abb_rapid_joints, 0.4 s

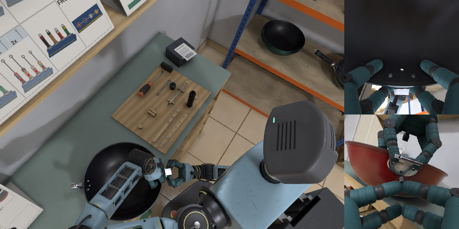R joints -20 -3 -35 73 139 -53 -87, 281 145 39, 45 84 31, 78 -54 31, 0, tips 19 -7 109, 19 8 110, -19 6 110, -19 -6 112. L joints 93 71 -121 136 -94 59 36, 286 172 87, -14 -28 -95, 90 -43 0, 53, tips 18 34 131, 19 -35 131, -19 -18 134, -19 18 134. Torso joints 778. Base. Camera 105 348 1090, 32 -34 -88, -60 -80 9
T_ROB_R: MoveAbsJ [-19.9,-2.9,-34.5,72.7,138.9,-53.4,-86.5], vmax, fine, tool0;
T_ROB_R: g_MoveTo 0.0;
T_ROB_R: Set_thumb [18.6,-7.1,109.1];
T_ROB_R: Set_index [18.6,8.0,109.5];
T_ROB_R: Set_middle [-18.6,6.5,110.4];
T_ROB_R: Set_ring [-18.6,-6.5,112.5];
T_ROB_L: MoveAbsJ [93.4,70.5,-120.8,135.6,-93.9,58.6,36.1], vmax, fine, tool0;
T_ROB_L: g_MoveTo 52.6;
T_ROB_L: Set_thumb [18.5,34.2,130.8];
T_ROB_L: Set_index [18.6,-34.6,131.1];
T_ROB_L: Set_middle [-18.6,-17.6,134.1];
T_ROB_L: Set_ring [-18.6,17.8,133.7];
Set_torso [778.1];
Set_base [0.0,0.0,0.0];

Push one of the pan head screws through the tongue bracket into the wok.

T_ROB_R: MoveAbsJ [-18.8,-3.7,-35.0,72.2,138.4,-53.0,-86.4], vmax, fine, tool0;
T_ROB_R: Set_thumb [18.6,-3.6,106.8];
T_ROB_R: Set_index [18.6,2.0,104.5];
T_ROB_R: Set_middle [-18.6,4.3,109.0];
T_ROB_R: Set_ring [-18.6,-4.6,111.6];
T_ROB_L: MoveAbsJ [93.5,70.7,-120.7,135.5,-93.7,58.7,35.8], vmax, fine, tool0;
T_ROB_L: g_MoveTo 52.3;
T_ROB_L: Set_thumb [18.5,34.3,130.8];
T_ROB_L: Set_index [18.6,-33.7,130.7];
T_ROB_L: Set_middle [-18.6,-4.4,130.0];
T_ROB_L: Set_ring [-18.6,4.0,129.4];
Set_base [0.0,-0.1,0.0];
